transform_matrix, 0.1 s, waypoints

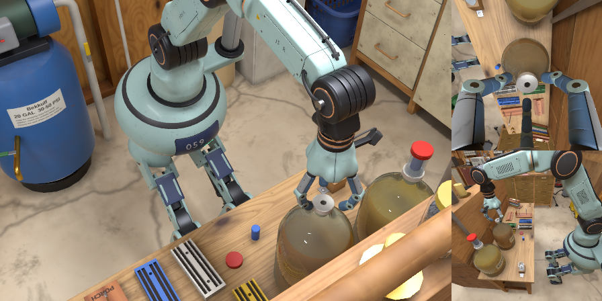R 549 -16 301, 4 0 -100, 81 -59 3, 56, tips 0 -36 146, 31 18 147, -31 18 146. Base. Camera 939 -483 1094, -56 35 -75, 55 84 -1
matrix: 0.591 0.806 0.039 0.549 0.806 -0.591 -0.001 -0.016 0.022 0.032 -0.999 0.301; gripper: 0.056; thumb: 0.000 -0.036 0.146; index: 0.031 0.018 0.147; middle: -0.031 0.018 0.146
base: 0.000 0.000 0.000

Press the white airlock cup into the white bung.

matrix: 0.573 0.785 0.236 0.528 0.805 -0.593 0.015 0.010 0.152 0.181 -0.972 0.327; gripper: 0.046; thumb: 0.000 -0.030 0.145; index: 0.024 0.014 0.145; middle: -0.025 0.014 0.145
